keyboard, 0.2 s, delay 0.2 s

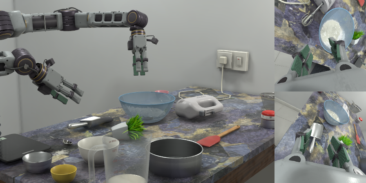R -239 332 1450, 59 62 51, 75 -19 -64, 62. L 14 288 1764, 6 93 -37, 16 -37 -91, 62. Camera 472, 0 21 98, 100 0 0

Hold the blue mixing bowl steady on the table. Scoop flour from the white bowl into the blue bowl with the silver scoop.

esc
